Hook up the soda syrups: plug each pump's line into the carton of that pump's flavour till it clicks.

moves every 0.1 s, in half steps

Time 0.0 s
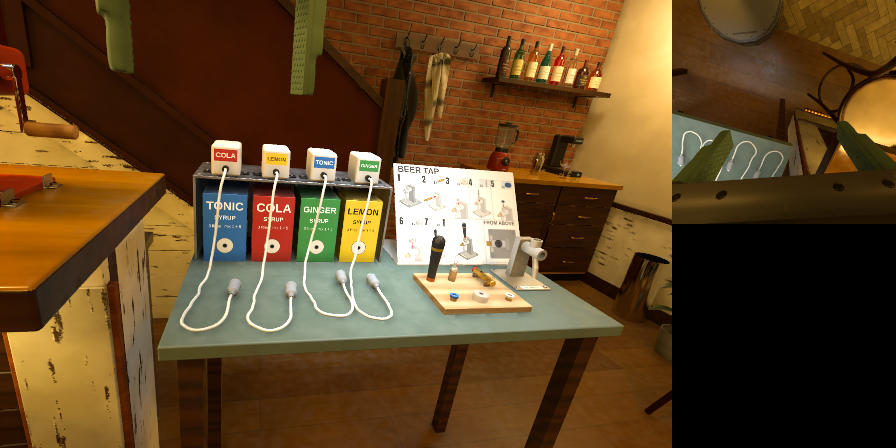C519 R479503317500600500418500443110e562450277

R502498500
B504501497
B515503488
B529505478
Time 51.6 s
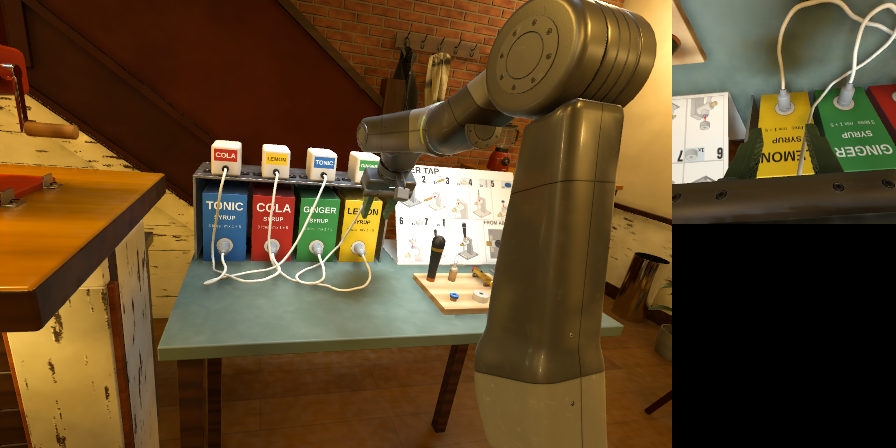C519 R529565455490587548402501479044e549489339

R501494496
hold
hold
hold
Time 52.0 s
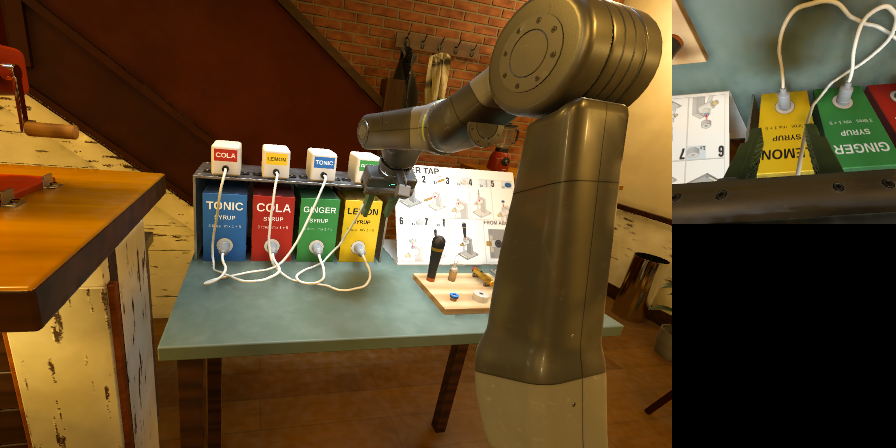C519 R529563455490587548402501479044e549489339

hold
hold
hold
hold
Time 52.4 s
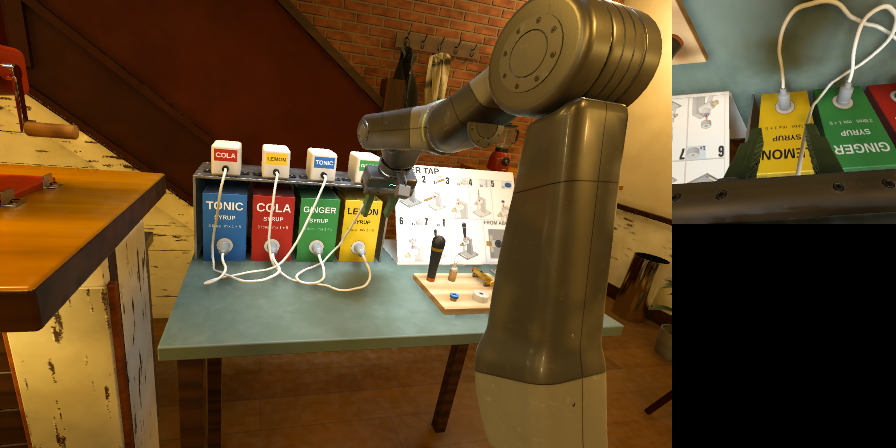C519 R529564455490587548402501479044e549489339

done
